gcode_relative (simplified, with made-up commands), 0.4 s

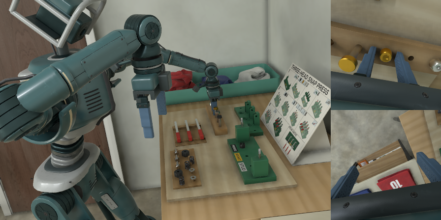R 384 -260 410, 0 0 -100, 0 100 0, 110. L 407 587 56, 1 0 -100, -26 97 0, 37. Base. Camera 610 -943 735, -26 88 -39, 97 23 -12

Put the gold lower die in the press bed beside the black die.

T2 G91 G1 X0.0 Y0.0 Z0.0 A0.0 B0.0 C0.0 S0.0
